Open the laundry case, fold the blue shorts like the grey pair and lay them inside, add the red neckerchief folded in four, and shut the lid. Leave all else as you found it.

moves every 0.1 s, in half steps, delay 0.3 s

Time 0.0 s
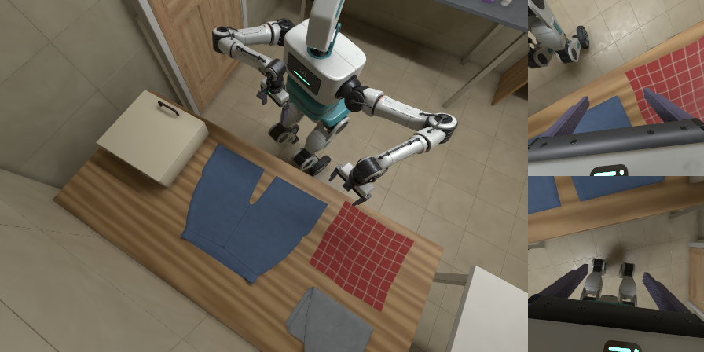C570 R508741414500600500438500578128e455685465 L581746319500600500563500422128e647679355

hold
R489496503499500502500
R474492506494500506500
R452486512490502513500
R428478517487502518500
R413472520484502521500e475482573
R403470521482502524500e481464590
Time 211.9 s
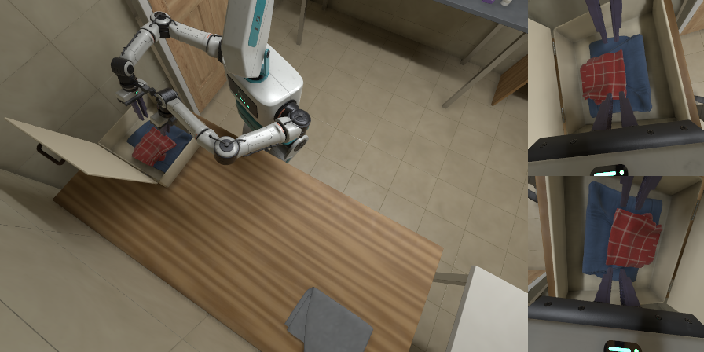C570 R352744412487597480447476419015e384691496 L381743389459591500553524581016e465693340

L539500423520506518500
L539504423519504515504
L540510426519504515500
L539520428521504516504
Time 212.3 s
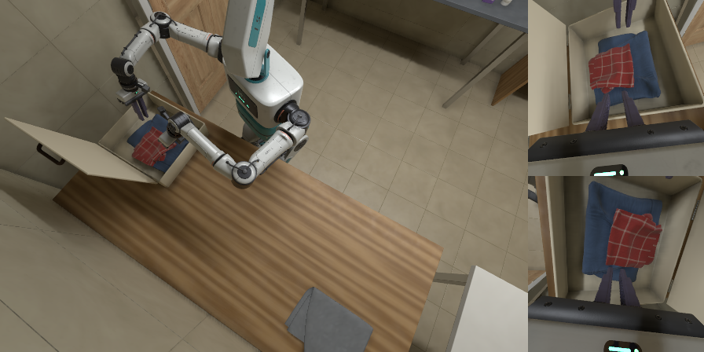C570 R352744411487597480447476419015e384691496 L388742373449585514553519582029e481701318

L540528429522502515500
L538532432520502514500
L530528446515502513500
L522522462511502509500
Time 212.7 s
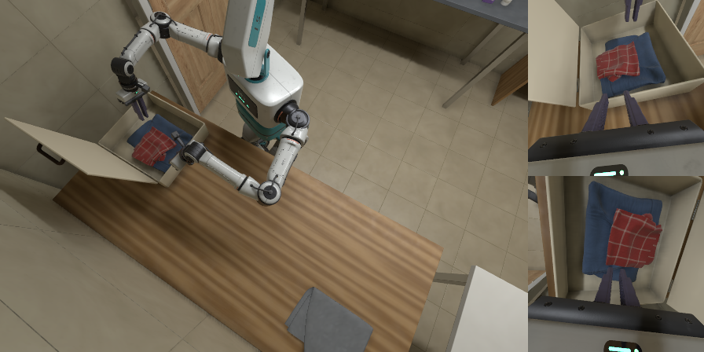C570 R352744411487597480447476419015e384691496 L397745356439574528554513583037e504712306

L511512481
L503504495502500501500
L500500500
hold
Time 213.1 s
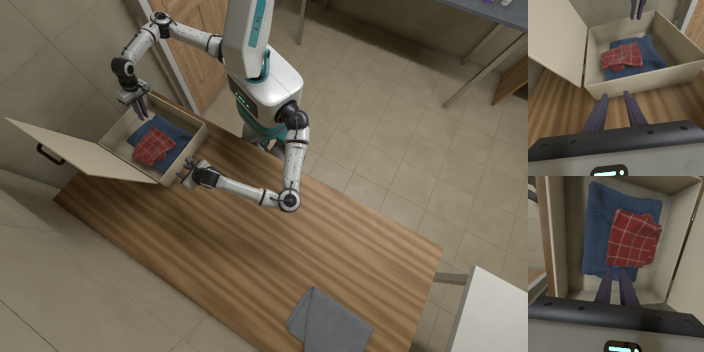C570 R352744411487597480447476419015e384691496 L403750344434565538554507584037e520721302

L497498501498500499504
L485492510494500494500
L473484519491498488508
L455478532487498479500
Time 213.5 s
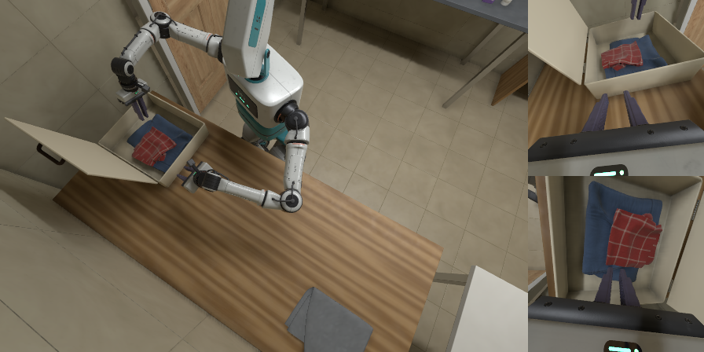C570 R352744411487597480447476419015e384691496 L404751343433564538554507584037e521721302

L442480538483498472505e384438526
Re500496500 L435486542480498470500e374434544
L438494541479496472503
L439502544480496470500
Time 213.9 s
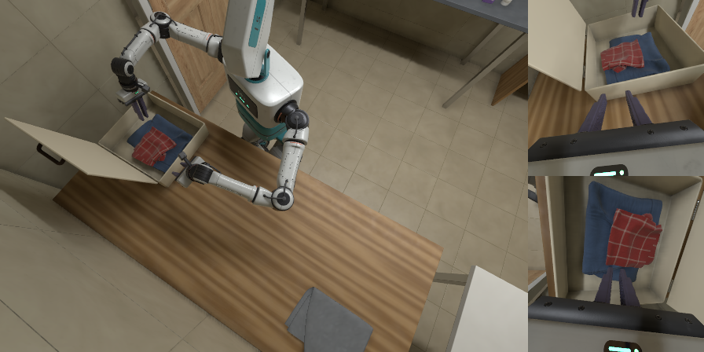C570 R352744411487597480447476419015e384691496 L396747349441574532555507583050e503712306

L440512542483496470503
L442526541484498471500
L446540539485498473500
L455554532486498476500
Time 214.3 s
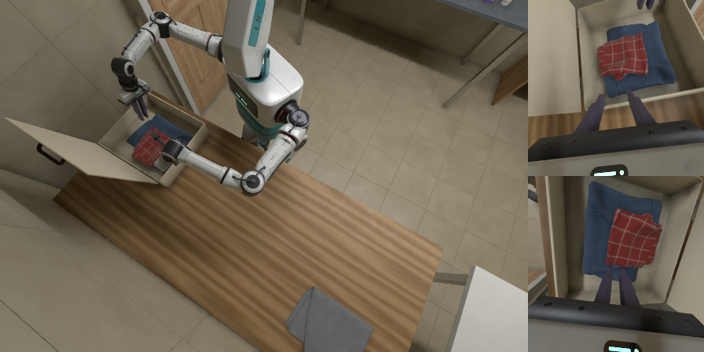C570 R352744411487597480447476419015e384691496 L383747358459589519555507583056e477701323

L467566523487498479500
L481566513490498485500
L490560506493500492503
L496546500
